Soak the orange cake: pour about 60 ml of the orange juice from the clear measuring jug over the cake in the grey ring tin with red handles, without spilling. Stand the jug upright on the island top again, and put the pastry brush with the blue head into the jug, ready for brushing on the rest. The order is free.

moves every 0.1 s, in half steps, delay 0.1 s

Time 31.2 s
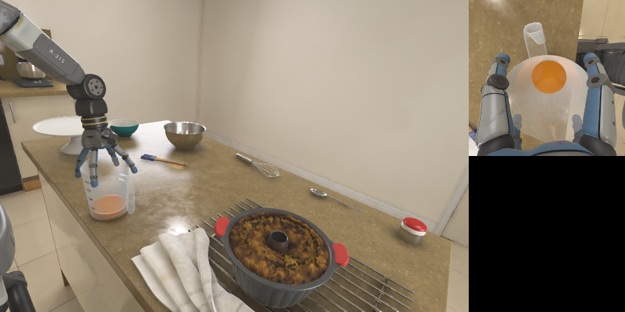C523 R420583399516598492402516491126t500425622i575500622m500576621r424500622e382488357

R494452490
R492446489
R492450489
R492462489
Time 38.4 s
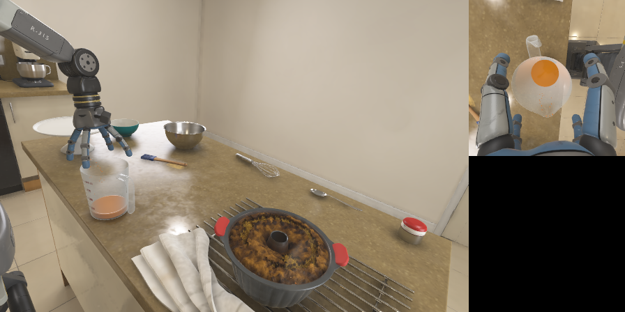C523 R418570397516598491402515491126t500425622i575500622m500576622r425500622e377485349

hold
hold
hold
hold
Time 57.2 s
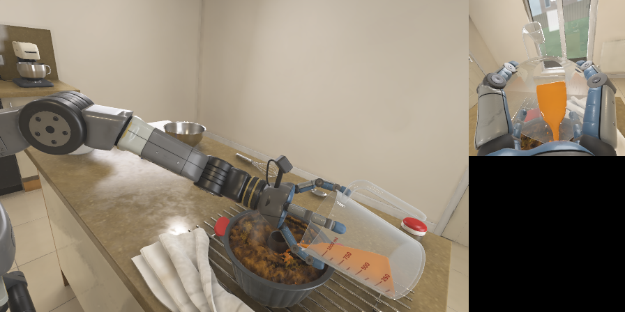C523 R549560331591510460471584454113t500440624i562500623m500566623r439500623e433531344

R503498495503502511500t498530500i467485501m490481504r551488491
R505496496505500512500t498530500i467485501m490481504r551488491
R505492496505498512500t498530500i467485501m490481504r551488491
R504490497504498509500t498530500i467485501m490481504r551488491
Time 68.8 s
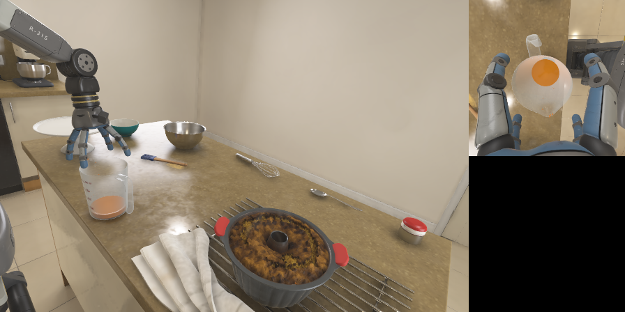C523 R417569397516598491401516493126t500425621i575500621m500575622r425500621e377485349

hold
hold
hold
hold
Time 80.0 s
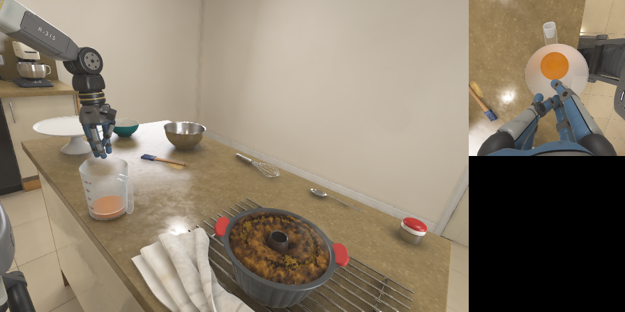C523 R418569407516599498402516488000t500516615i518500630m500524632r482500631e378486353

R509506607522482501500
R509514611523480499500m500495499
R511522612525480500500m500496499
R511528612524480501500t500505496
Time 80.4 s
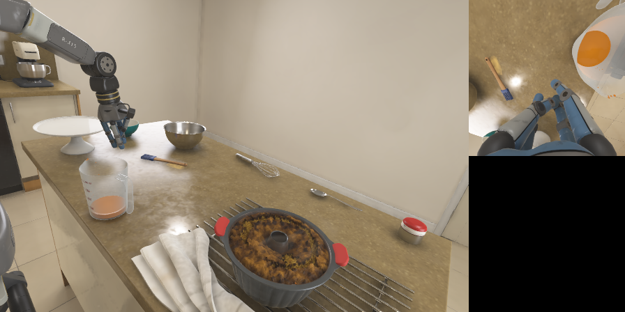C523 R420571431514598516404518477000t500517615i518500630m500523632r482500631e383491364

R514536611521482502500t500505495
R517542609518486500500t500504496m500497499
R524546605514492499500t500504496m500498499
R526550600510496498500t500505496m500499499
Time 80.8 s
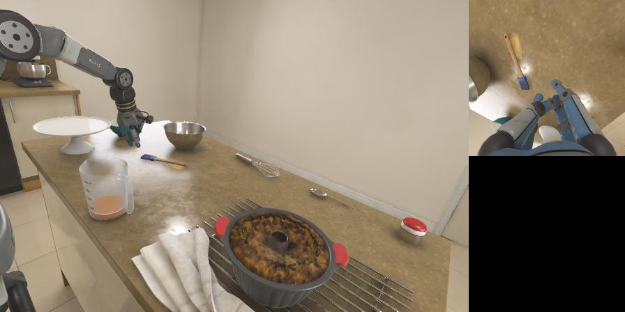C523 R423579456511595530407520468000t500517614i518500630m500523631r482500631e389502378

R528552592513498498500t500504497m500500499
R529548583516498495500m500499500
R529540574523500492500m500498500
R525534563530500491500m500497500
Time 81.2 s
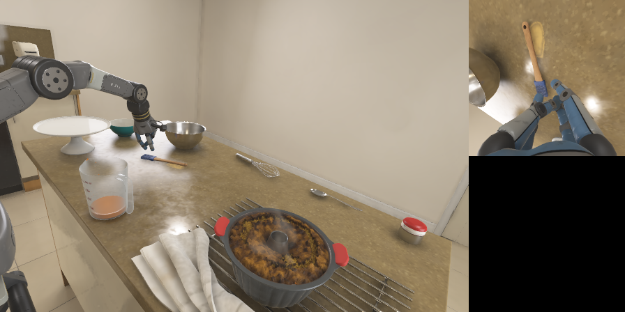C523 R429590476512592538408525469000t500519613i518500630m500525631r482500631e394523392

R522528557535500489500m500497500
R520524551536502487500
R519520546533502488500
R515518540531500489500m500498500
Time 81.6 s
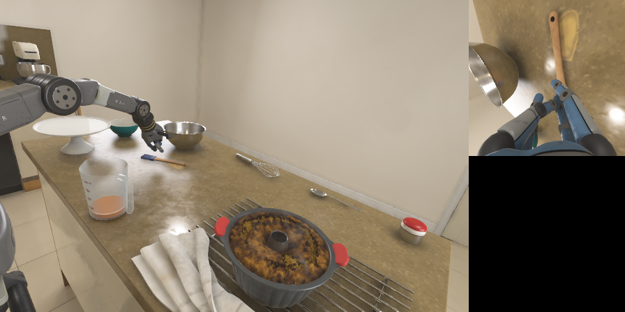C523 R433596489519579558411539477000t500519613i518500630m500525632r482500631e395532395

R513512527523500490500
R508506515516502495500
R503502506511500497500
R502500501m500497499
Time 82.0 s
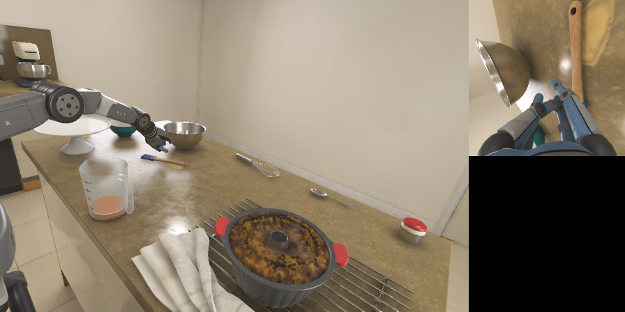C523 R435598495523568569413546483000t500519613i518500630m500526632r482500631e396538396

hold
hold
Rm500497500
Rm500497500
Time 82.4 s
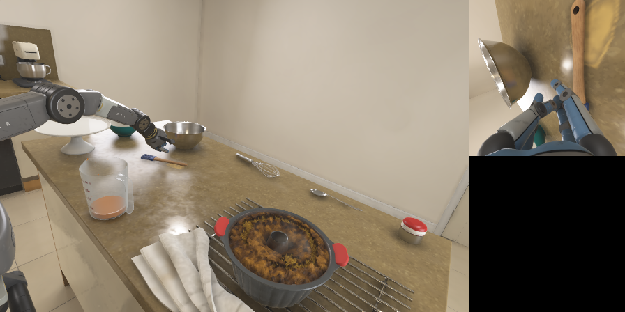C523 R436599496523567570413547483000t500519613i518500630m500525631r482500631e396538396

hold
R499496497m500497499
hold
hold
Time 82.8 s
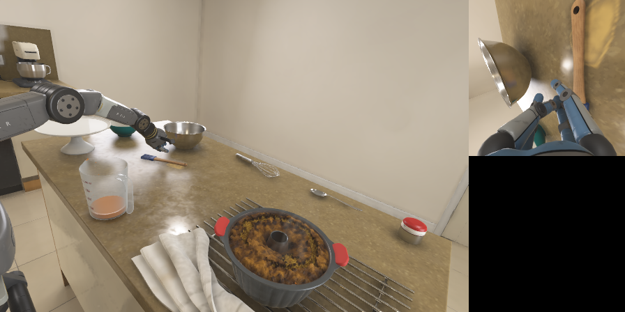C523 R436599496523567570413547484000t500519613i518500630m500525632r482500631e396538396

R500496496m500497500
hold
hold
Rm500497500
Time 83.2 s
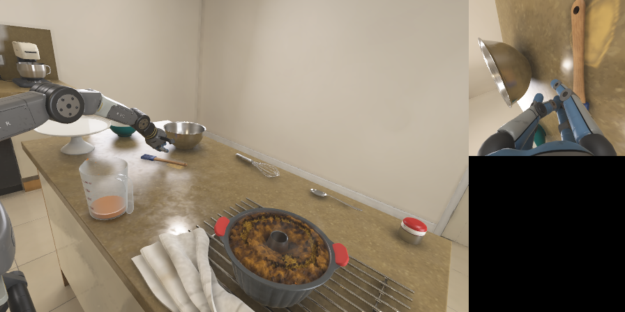C523 R436599495523567570413547484000t500519613i518500630m500526632r482500631e396538396

hold
hold
Rm500494499
Rm500493498
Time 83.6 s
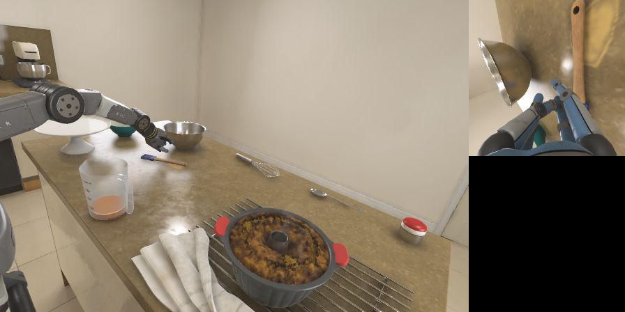C523 R436599495523567570413547484000t500519613i518500630m500527632r482500631e396538396

hold
Rm500497499
hold
hold
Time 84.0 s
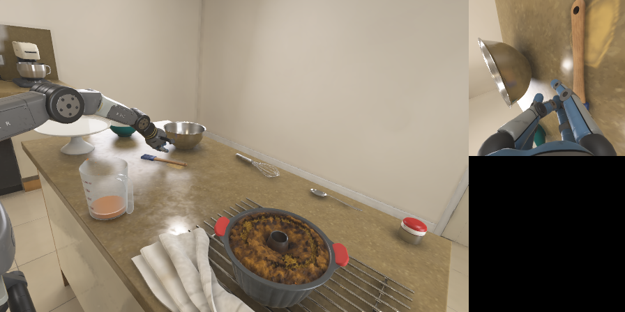C523 R436599495523567570413547483000t500519613i518500630m500524631r482500631e396538396

hold
hold
hold
hold
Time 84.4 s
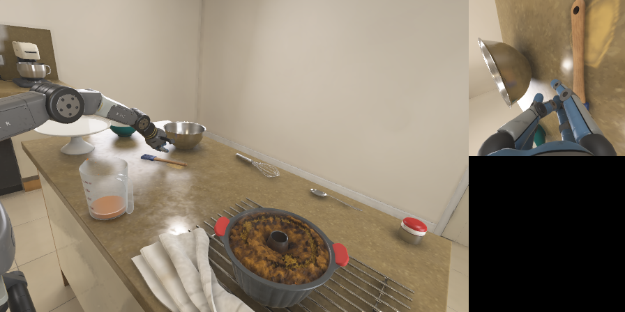C523 R436599495523567570413547483000t500519613i518500630m500525631r482500631e396538396

hold
hold
hold
hold
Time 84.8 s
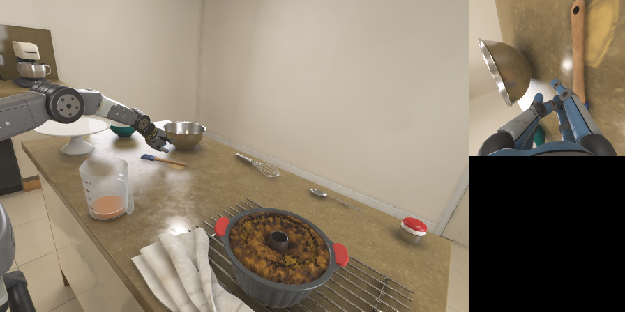C523 R436599495523567570413547483000t500520613i518500630m500525631r482500631e396538396

hold
hold
hold
hold
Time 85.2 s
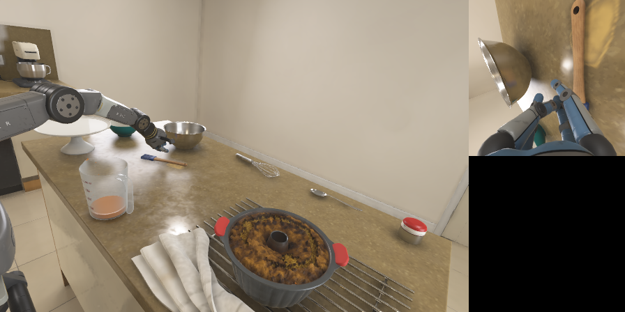C523 R436599495523567570413547483000t500520613i518500630m500525631r482500631e396538396

hold
hold
hold
hold
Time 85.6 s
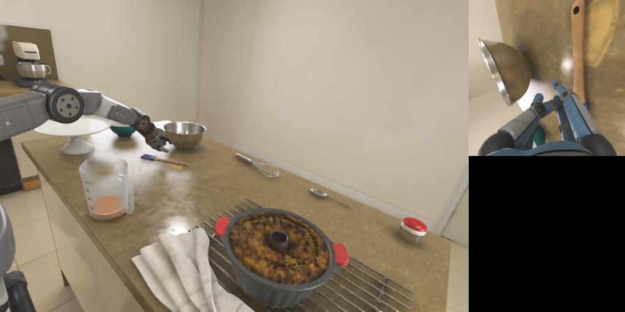C523 R436599495523567570413547483000t500520613i518500630m500525631r482500631e396538396

hold
hold
hold
hold
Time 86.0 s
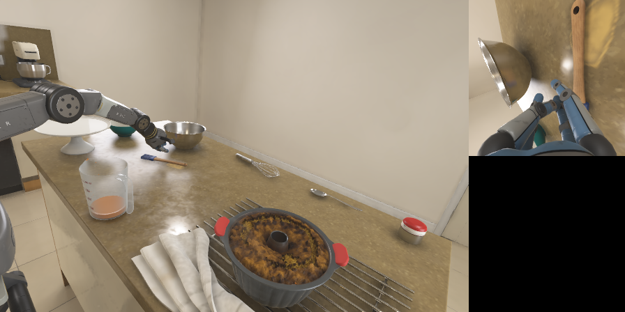C523 R436599495523567570413547483000t500520613i518500630m500525631r482500631e396538396

hold
hold
hold
hold
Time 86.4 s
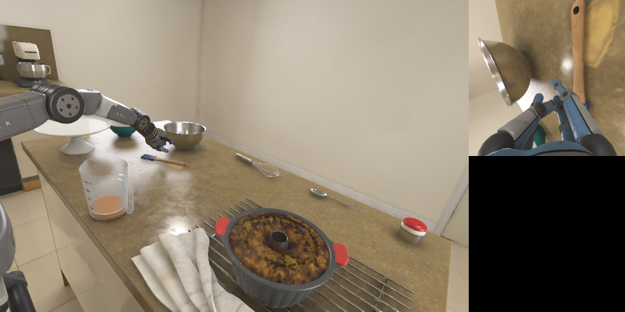C523 R436599495523567570413547483000t500520613i518500630m500525631r482500631e396538396

hold
hold
hold
hold
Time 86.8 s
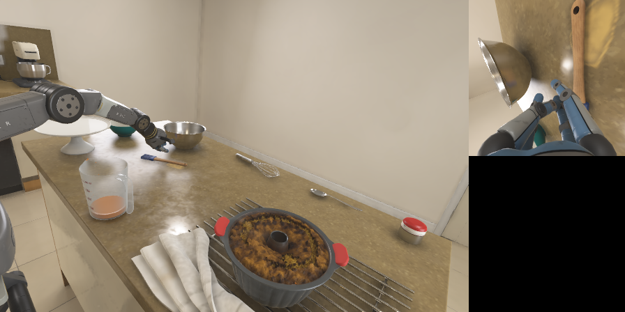C523 R436599495523567570413547483000t500520613i518500630m500525631r482500631e396538396

hold
hold
hold
hold
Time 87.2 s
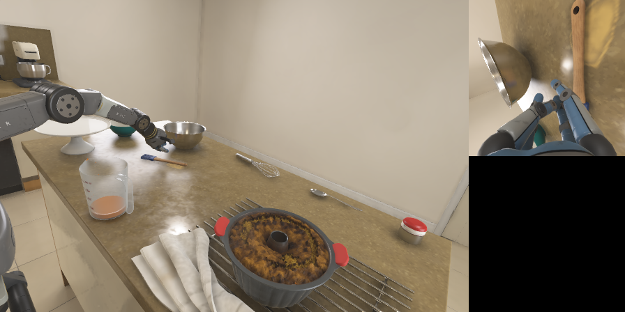C523 R436599495523567570413547483000t500520613i518500630m500525631r482500631e396538396

hold
hold
hold
hold
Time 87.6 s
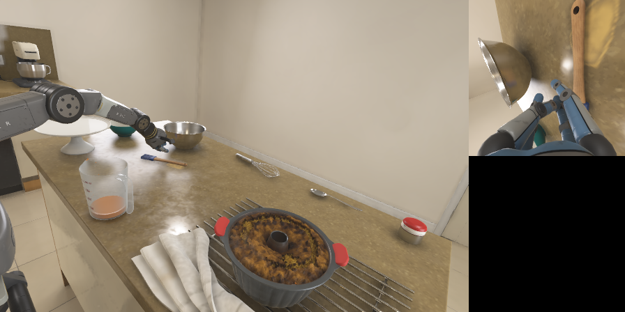C523 R436599495523567570413547483000t500520613i518500630m500525631r482500631e396538396

hold
hold
hold
hold
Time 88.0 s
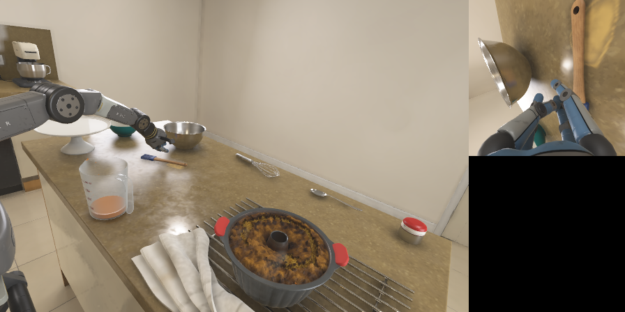C523 R436599495523567570413547483000t500520613i518500630m500525631r482500631e396538396

hold
hold
hold
hold
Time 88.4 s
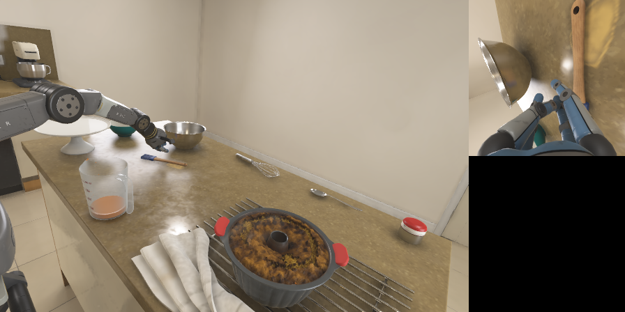C523 R436599495523567570413547483000t500520613i518500630m500525631r482500631e396538396

R501502498499502502500
R502510501501504503500
R504520502501504503500
R504526502501504503500
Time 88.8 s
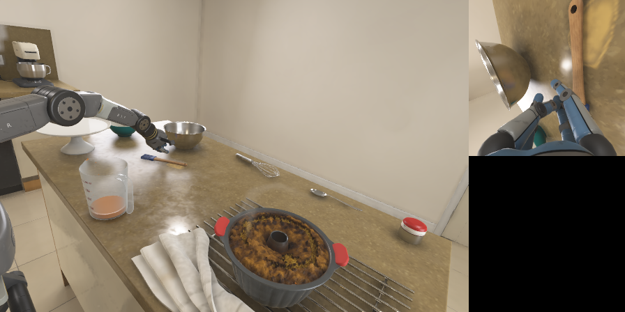C523 R436600496524568570412546485000t500520613i518500630m500525631r482500631e396540397

R504524502501504503500
R503520499
R501516498502502501500
R500512496
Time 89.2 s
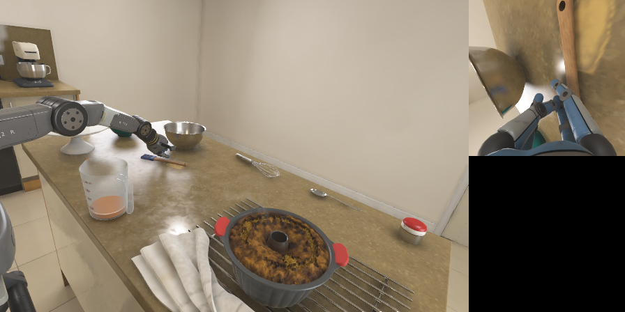C523 R437606497524568569411545487000t500520613i518500630m500525631r482500631e396546398

R500508496
R500504496
hold
Rm500497499
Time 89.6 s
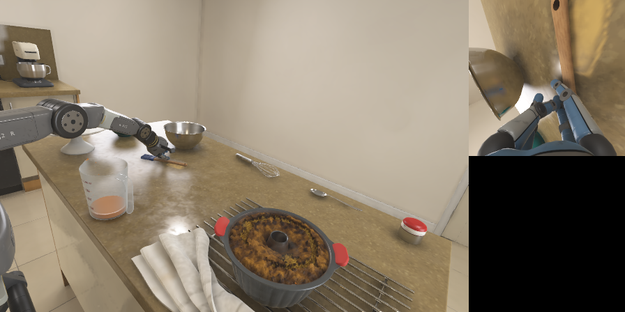C523 R437608497524567570411545488000t500520613i518500630m500524631r482500631e396548398

Rm500496499
R500502496m500495499
Rm500494499
Rm500494499
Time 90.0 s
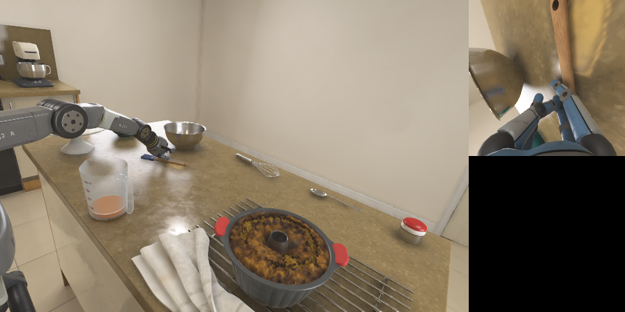C523 R437608497524567570411545488000t500520613i517500630m500523631r482500631e396548398

Rt500501498m500493499
hold
Ri501500501
Rm500493498
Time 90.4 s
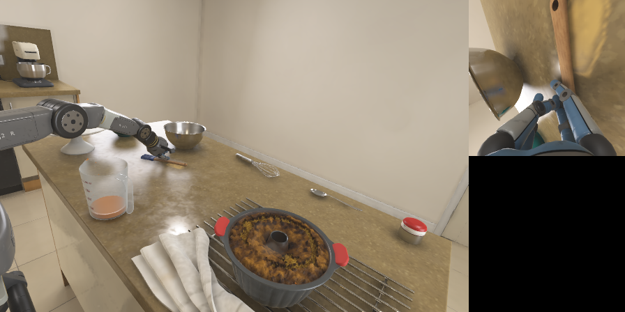C523 R437608497524568570411545488000t500518613i517500630m500522631r482500631e396548398

Rt500503497m500494498
Rt500503498m500496499
Ri499500500m500500499
Rt500502498
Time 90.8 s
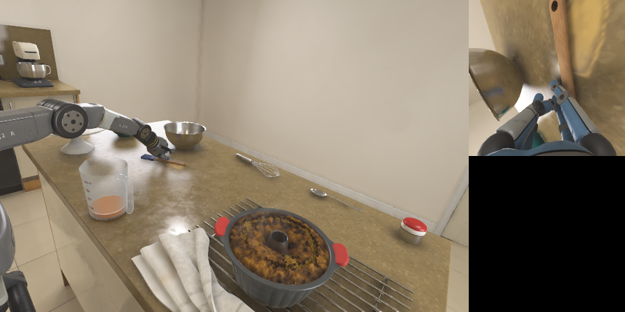C523 R437608497524568570411545488000t500518613i516500631m500522630r482500631e396548398

Ri498500499
Ri497500499
Ri503500500m500498500
hold
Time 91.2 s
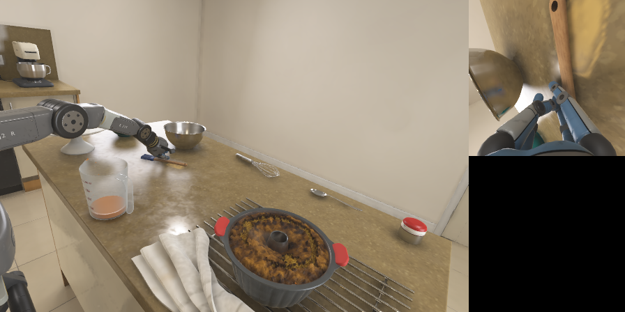C523 R437608497524568569411545488000t500519612i513500630m500522630r482500631e396548398

Rm500497500
hold
Rt500502498m500498500
hold
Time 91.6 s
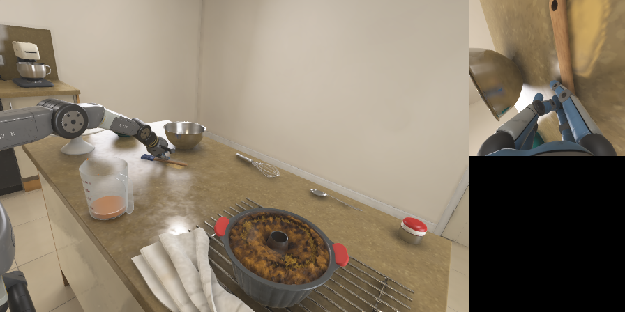C523 R437608497524568569411545488000t500519612i516500630m500522630r482500631e396548398

Rm500497499
hold
hold
Rm500498500
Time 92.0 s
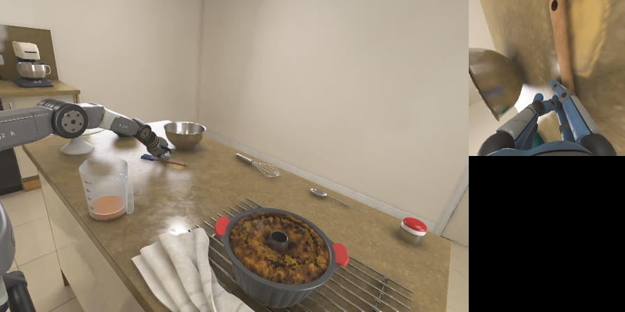C523 R437608497524568569411545488000t500519612i516500630m500522630r482500631e396548398

Ri503500501m500499500
Rm500500499
Ri504500501
Ri504500501m500499500
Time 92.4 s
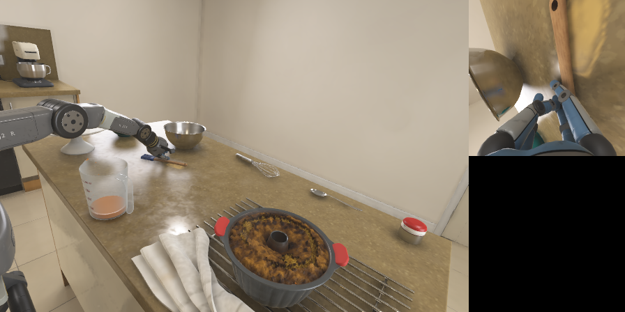C523 R437608497524568569411545488000t500519612i516500630m500522630r482500631e396548398

Ri504500501m500499500
Ri504500501m500498500
Rm500497500
Ri505500501m500496500
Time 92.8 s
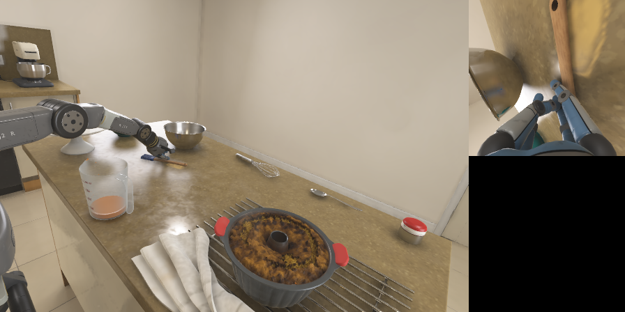C523 R437608497524568570411545488000t500519612i517500630m500522630r482500631e396548398

Rm500497500
R500500496499500502500
R499500493496500503500i505500501
R496500486492500502500m500496499
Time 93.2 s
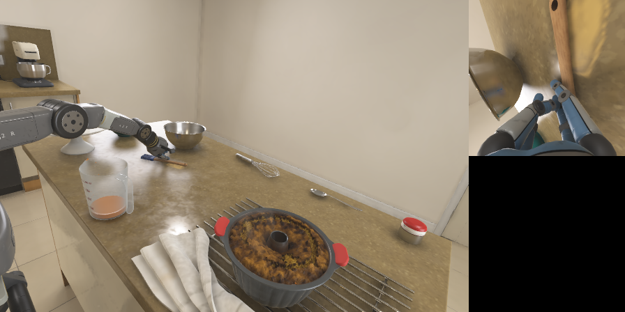C523 R437608497524568569411544487000t500519612i517500630m500522630r482500631e396548398

R493498478489500503500i506500501
R491498470486500506500m500496499
R489498465480500508500m500497499
R487498461477500508500m500499499
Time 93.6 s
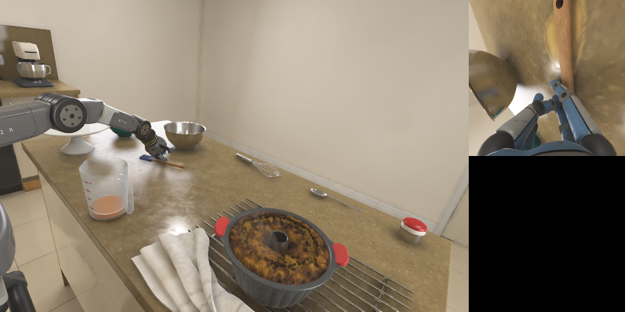C523 R435608492522575563410540484000t500519612i517500630m500522630r482500631e396544397

R486498459476500507500m500500499
R486500454476500507500
R485500451477500508500
R482500448477500508500m500499500
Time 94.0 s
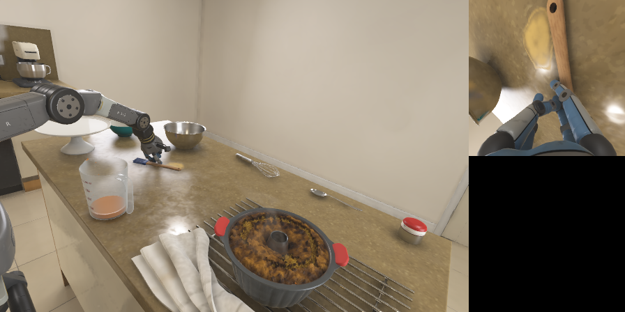C523 R432608483517585549408532478000t500520611i517500630m500523629r482500631e396538397

R482500448479500509500i506500502
R482500445483500507500
R480500444486500506500t500502499i507500502
R480500444489500503500m500498500
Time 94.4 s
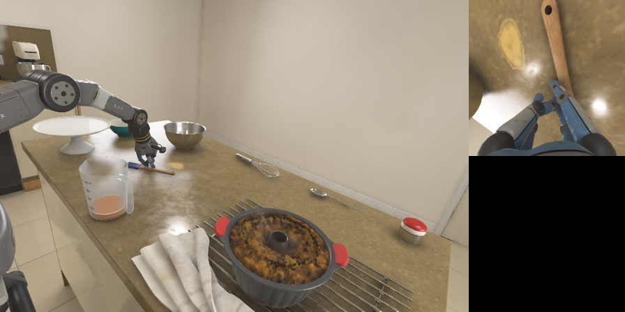C523 R428609472513592537406524474000t500520611i516500630m500523630r482500631e395530394

R482500445492500502500i510500502
R484500449495500502500i509500502m500498500
R485500451
R487500457i510500501
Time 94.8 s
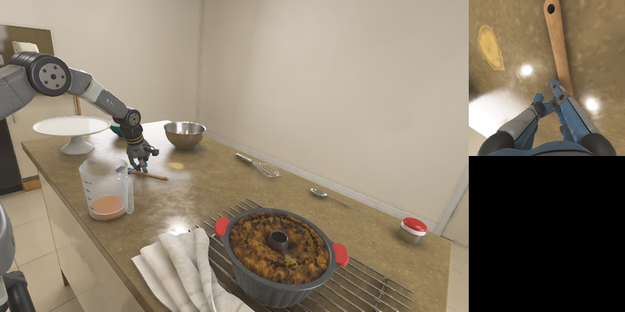C523 R425609463512594533406521473000t500520612i517500631m500524630r482500631e394521391

R488502462499500502500i508500501
R492502473i508500501
R496500482
R498496490m500497500
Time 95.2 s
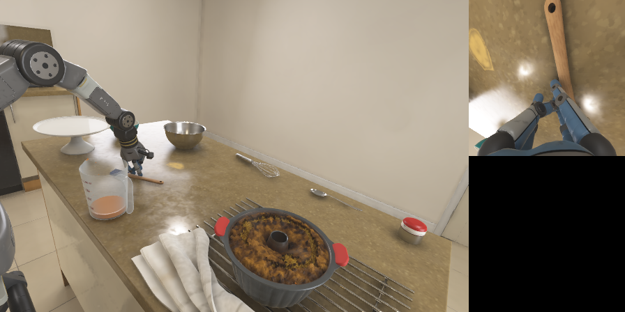C523 R422609456511594532406521473000t500520612i517500631m500523630r482500631e393515388

R501490498i509500501m500496500
R505474507i507500501m500497500
R507456513m500498500
R508444515i502500500
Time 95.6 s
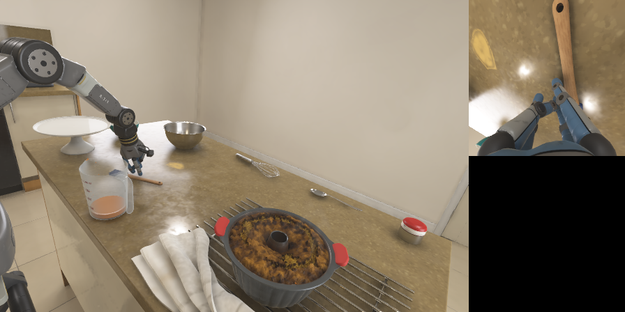C523 R422605456511594532406520473000t500520612i521500631m500524631r482500631e392514387

R507440517i501500500
R506450514i501500500
R505466507i502500500m500497499
R504482502i502500500
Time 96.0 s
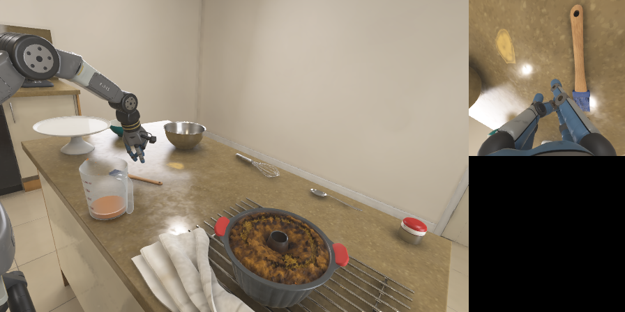C523 R424595460511594532406520472000t500520612i518500631m500525631r482500631e392512386

R501492498i502500500
Ri502500500
Ri504500501
Ri504500501
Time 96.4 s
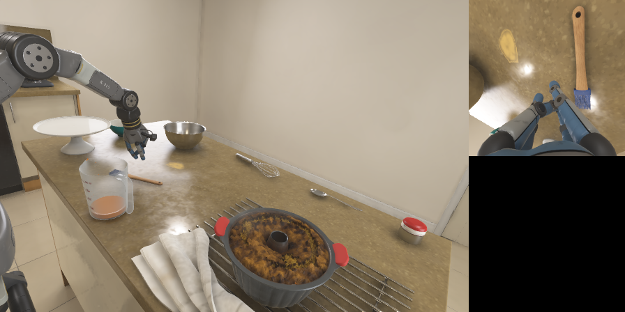C523 R424594460511594532406520473000t500520612i515500630m500524631r482500631e392511385

hold
Ri503500501m500497500
Ri503500500
hold
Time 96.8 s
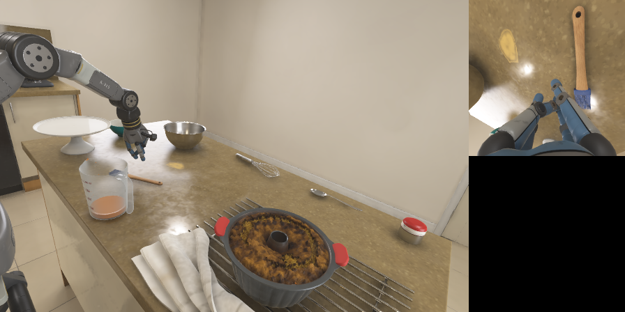C523 R424594460511594532406520473000t500520612i518500631m500525631r482500631e392511385

hold
Ri502500500m500497499
hold
hold
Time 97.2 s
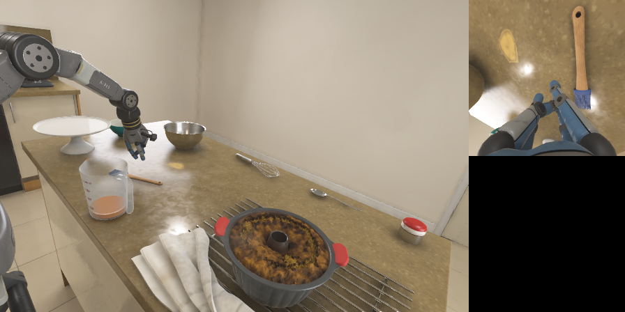C523 R424594460511594532406520473000t500520612i516500630m500525631r482500631e392511385

hold
Ri504500501m500497500
hold
Ri505500501
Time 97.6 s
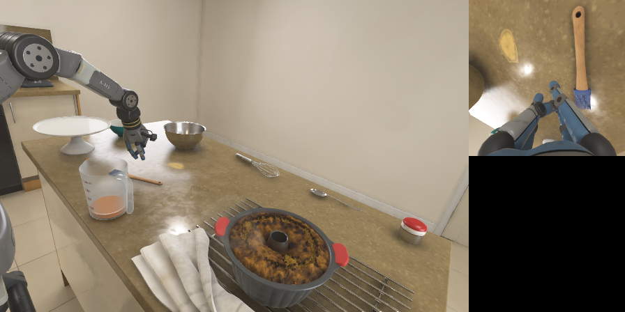C523 R424594460511594532406520473000t500520612i514500630m500525631r482500631e392511385

hold
Ri503500500
Rm500497499
Ri502500500
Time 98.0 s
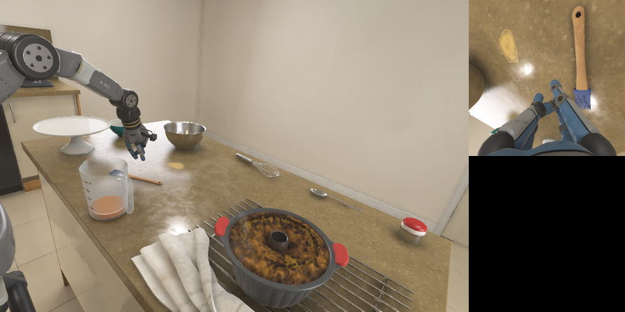C523 R424594460511594532406520473000t500520612i517500631m500525631r482500631e392511385

Ri503500501
hold
hold
Rm500497500
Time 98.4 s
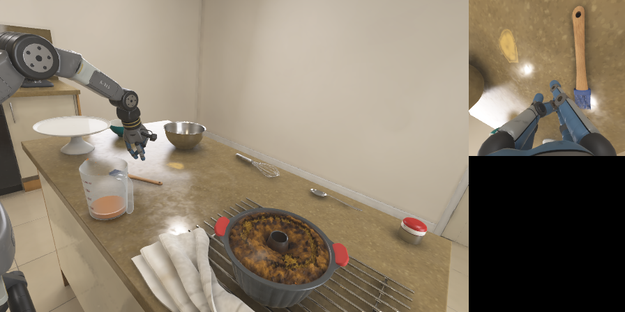C523 R424594460511594532406520473000t500520612i516500631m500524631r482500631e392511385

hold
Ri503500500
hold
Rm500497499
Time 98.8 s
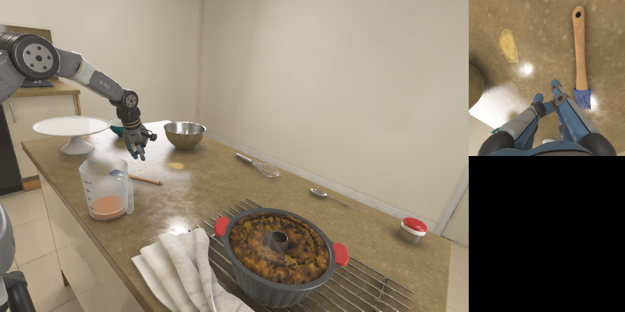C523 R424594460511594532406520473000t500520612i517500631m500525631r482500631e392511385

Ri502500500
Ri504500501
Ri504500501
Rm500497500
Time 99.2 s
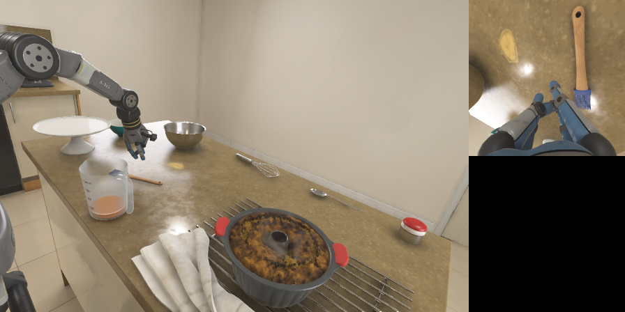C523 R424594460511594532406520473000t500520612i516500631m500524631r482500631e392511385

Ri503500501
Ri503500500
hold
hold
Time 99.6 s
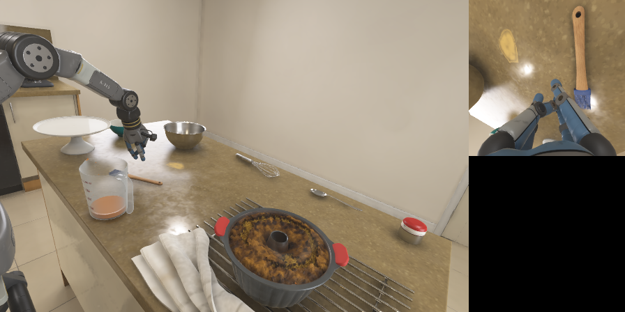C523 R424594460511594532406520473000t500520612i518500631m500525631r482500631e392511385

Ri502500500m500497499
hold
hold
hold
